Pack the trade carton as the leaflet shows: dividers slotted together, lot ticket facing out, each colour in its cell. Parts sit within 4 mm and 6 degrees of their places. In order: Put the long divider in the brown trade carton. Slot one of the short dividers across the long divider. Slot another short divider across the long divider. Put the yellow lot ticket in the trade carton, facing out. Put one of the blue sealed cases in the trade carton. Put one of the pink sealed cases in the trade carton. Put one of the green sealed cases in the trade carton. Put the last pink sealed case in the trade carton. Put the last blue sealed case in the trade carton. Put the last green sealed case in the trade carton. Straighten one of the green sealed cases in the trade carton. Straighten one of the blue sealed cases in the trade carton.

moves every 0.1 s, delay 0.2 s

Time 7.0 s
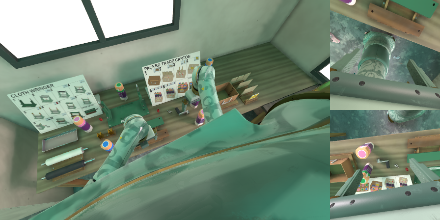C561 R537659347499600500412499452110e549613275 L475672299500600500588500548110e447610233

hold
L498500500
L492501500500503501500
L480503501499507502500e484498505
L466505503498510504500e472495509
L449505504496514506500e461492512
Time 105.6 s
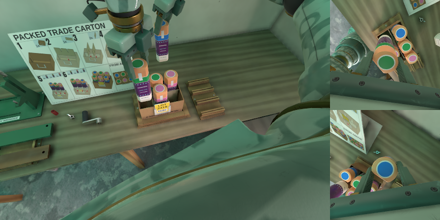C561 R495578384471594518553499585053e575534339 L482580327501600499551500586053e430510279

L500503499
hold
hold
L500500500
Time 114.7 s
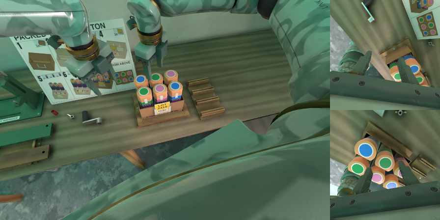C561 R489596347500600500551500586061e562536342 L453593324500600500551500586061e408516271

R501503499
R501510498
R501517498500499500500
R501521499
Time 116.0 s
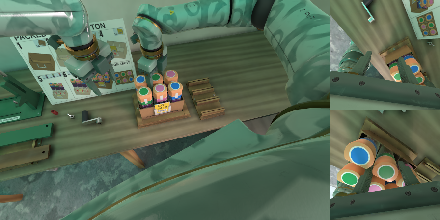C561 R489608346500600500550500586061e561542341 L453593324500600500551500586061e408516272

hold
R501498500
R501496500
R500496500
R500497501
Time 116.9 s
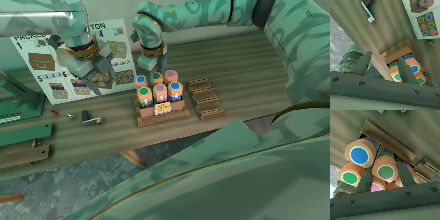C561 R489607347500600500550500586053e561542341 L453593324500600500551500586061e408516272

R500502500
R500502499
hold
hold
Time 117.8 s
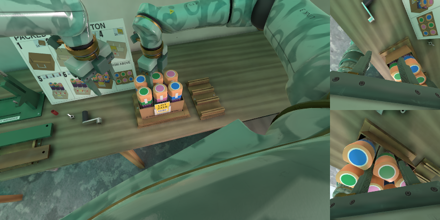C561 R490608347500600500550500586063e561542341 L453593324500600500551500586061e408516272

R500496499
R500490500
R500480500
R501470499501500501500
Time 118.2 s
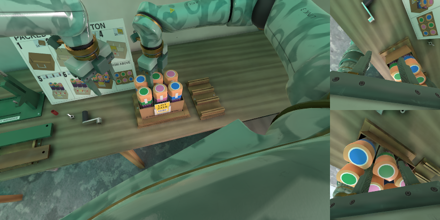C561 R490606347500600500550500586061e562541341 L453593324500600500551500586061e408516271

R509464496503500505500
R523463492506500510500
R536465489509501515500 L501499499
R543469486510501518500
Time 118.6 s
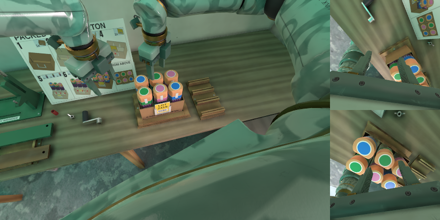C561 R494592346492600505550500586061e572535340 L453593324500600500551500586061e408516271

R541474486510500518500
R536478487509500516500
R528483490507500513500
R519489493504500509500
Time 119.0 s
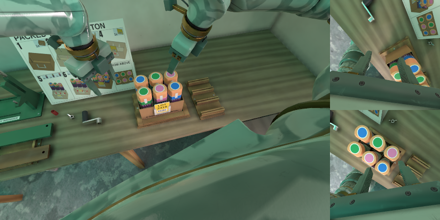C561 R511580341467592520551499586061e602535326 L453592324500600500551500586061e408516272

R511493496502500505500
R505497498
hold
hold
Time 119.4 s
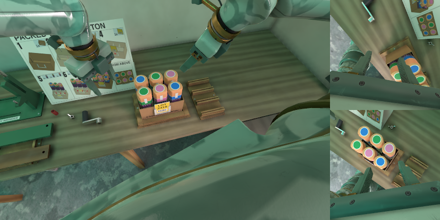C561 R517577339459588524551500586061e612535317 L453592324500600500551500586061e408516272

hold
R497506499498500496500
R494513498495500491500
R490522497492500486500
R488527496490500483500
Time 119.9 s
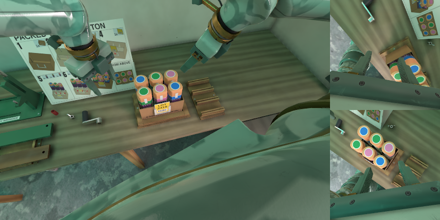C561 R516579339463590522551500586061e607535321 L453592324500600500551500586061e408516272

R487529495489500481500e451500533
R488527495489500481500
R490520496492500485500
R493514497495500490500
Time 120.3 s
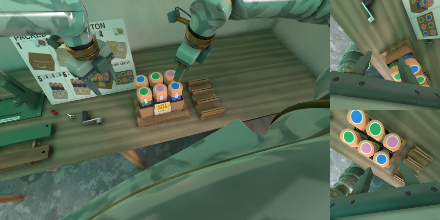C561 R511591337487599507551500586061e588535334 L453592324500600500551500586061e408516271

R497507498497500495500
R500502499
hold
hold
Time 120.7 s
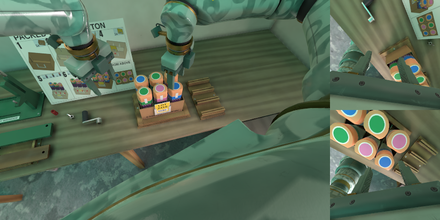C561 R508596336500600500551500586061e581536337 L453592324500600500551500586061e408516271

R499506499501499500500
R499514498501498500500
R499521498
R500523499500499501500
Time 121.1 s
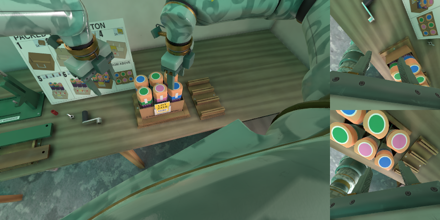C561 R508598336500600500550500586061e581537337 L453592324500600500551500586061e408516271

R500520499
R501515499
R500508499
hold
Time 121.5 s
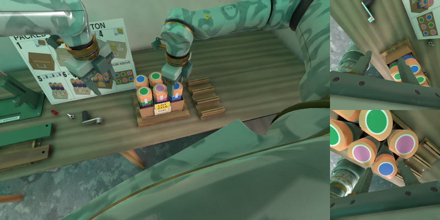C561 R508607336500600500549500587061e580542337 L453592324500600500551500586061e408516271

hold
R500499500
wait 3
R500499500
hold
hold
R500500500
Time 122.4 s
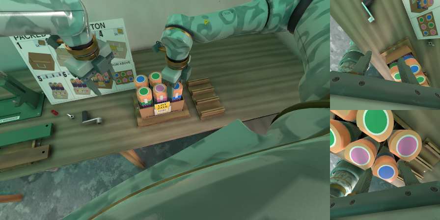C561 R508608336500600500549500587061e580542337 L453592324500600500551500586061e408516271

hold
R500500500500500500488
hold
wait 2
R500498499
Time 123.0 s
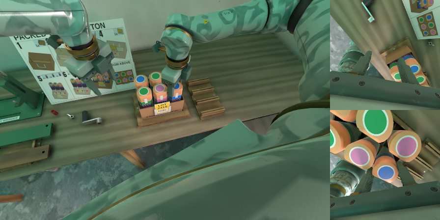C561 R508608336500600500549500587053e580542337 L453592324500600500551500586061e408516271

R500496499
R500496500
R501497501
R501499502
R500500502
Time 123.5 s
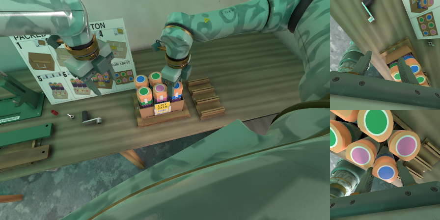C561 R508607336500600500549500587053e580542337 L453592324500600500551500586061e408516271

hold
R500501500
R500502500
R500502499
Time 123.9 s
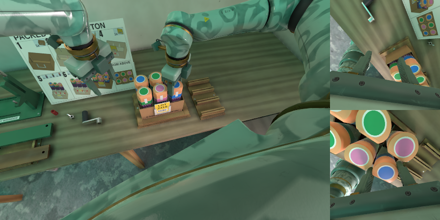C561 R508608337500600500549500587053e580542337 L453592324500600500551500586061e408516271

R500501499
hold
hold
R500499500500500500510
R500499500500500500508
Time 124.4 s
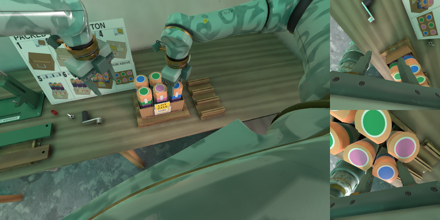C561 R508608337500600500549500587053e580542337 L453592324500600500551500586061e408516271

hold
hold
R500496499
R500489499
